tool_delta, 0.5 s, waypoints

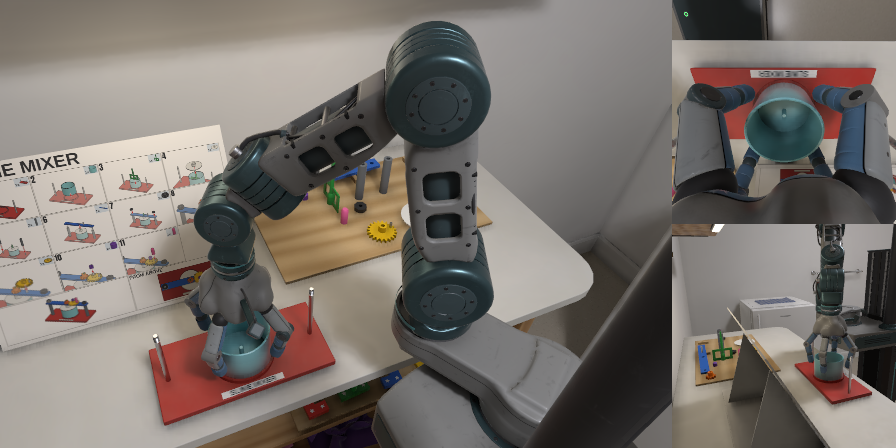R -110 666 473, -1 100 0, -94 -1 35, 105, tips 0 -62 157, 62 0 158, 0 62 158, -62 0 157. Base. Camera 736, 4 66 75, 100 -6 0

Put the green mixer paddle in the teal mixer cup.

R500500489500500500505t500498501i504500500m500502500r496500500 B500500500
